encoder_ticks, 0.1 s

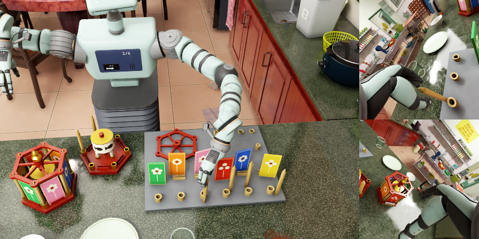R joints 146 117 -94 130 -113 104 -170, 387 -339 354, 0 0 -100, 100 0 0, 81, tips 13 -10 103, 18 89 104, 3 90 105. L joints 82 60 -56 59 118 -72 -4, 692 304 152, 0 0 -100, -80 60 0, 36, tips 13 -15 104, 18 -64 105, 4 -63 105. Torso joints 176. Base. Camera 1349 159 1036, -73 6 -68, 8 100 0
3706,3381,984,3522,763,3234,111,81,13,-10,103,18,89,104,3,90,105,2986,2736,1411,2720,3389,1233,1997,36,13,-15,104,18,-64,105,4,-63,105,176,0,0,2048

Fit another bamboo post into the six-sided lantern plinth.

3706,3382,984,3522,763,3235,110,81,13,-10,103,18,89,104,3,90,105,2971,2734,1413,2726,3379,1250,1991,28,13,-19,104,18,-59,105,4,-60,105,176,0,0,2048
